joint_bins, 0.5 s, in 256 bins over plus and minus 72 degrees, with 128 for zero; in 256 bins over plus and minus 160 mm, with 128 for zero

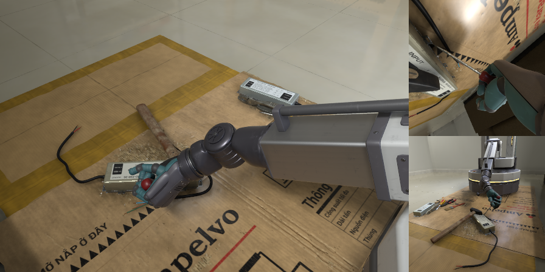R joints -10 63 138 67 -34 157, 742 212 100, 94 24 -24, -34 70 -63, 0, tips -6 29 119, 19 30 83, 5 29 74, -8 27 87, -18 28 64. Torso joints 10. Camera 325 434 655, 51 -53 -68, -72 -69 0

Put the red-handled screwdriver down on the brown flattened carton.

128 128 128 128 128 128 0 128 128 128 128 129 122 128 128 128 128 129 123 131 131 130 128
